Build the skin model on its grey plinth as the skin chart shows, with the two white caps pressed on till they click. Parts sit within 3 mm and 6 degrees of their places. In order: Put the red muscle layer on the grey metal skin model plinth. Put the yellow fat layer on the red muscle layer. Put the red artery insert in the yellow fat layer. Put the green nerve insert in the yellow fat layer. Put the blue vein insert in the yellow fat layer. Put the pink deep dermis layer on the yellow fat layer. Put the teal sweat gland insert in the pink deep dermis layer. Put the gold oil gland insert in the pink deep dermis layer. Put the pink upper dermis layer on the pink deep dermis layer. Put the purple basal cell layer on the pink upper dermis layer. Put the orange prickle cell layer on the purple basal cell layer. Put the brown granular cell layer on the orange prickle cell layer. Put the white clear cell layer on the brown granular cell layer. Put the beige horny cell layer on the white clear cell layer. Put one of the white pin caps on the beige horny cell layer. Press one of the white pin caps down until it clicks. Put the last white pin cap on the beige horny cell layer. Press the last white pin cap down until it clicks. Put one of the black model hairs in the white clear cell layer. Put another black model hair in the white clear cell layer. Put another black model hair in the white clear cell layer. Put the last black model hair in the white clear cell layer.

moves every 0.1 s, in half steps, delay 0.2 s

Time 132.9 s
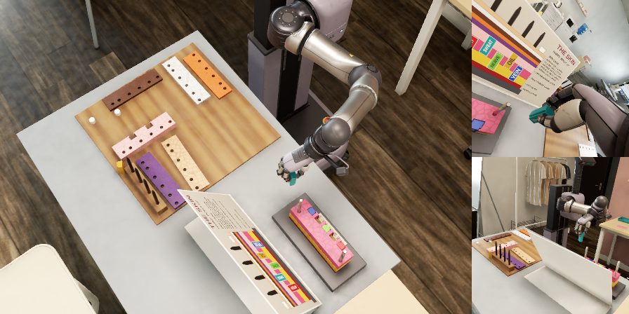C564 R533834400498600499404498473012t513527604i518551606m503552605r490545602e585823471

R574486425497458499500e481478481
R565498434497460499500
R559510440497464499500
R559538440497476499500
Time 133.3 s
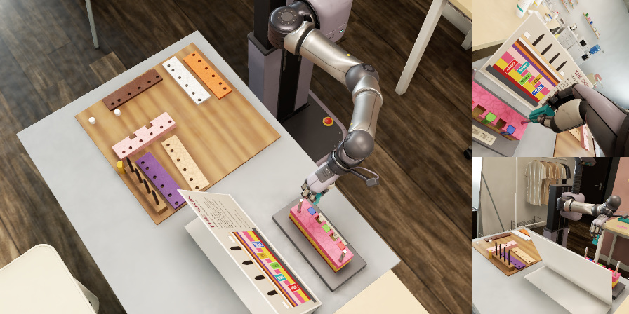C564 R548831385498600499413498451012t513527604i518551606m503552605r490545602e581817467

R557566441
R548594450
R533606464e475546477
R518596482e487548489
